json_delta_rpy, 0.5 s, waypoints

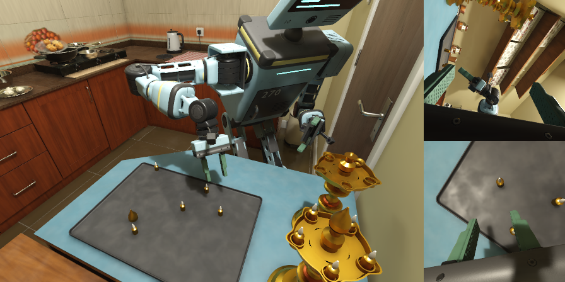R 386 -433 101, 44 1 -90, 0 -100 -1, 46. L 348 -37 122, 53 -82 21, 2 26 97, 110. Base. Camera 858 -633 578, -77 31 -56, 38 93 -1

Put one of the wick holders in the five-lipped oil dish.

{"right": {"position": {"x": -26.3, "y": -25.5, "z": -23.9}, "rotation": {"roll": -0.1, "pitch": -2.2, "yaw": 0.8}}, "base": {"forward": -0.1, "left": 0.0, "turn_left": 0.0}}
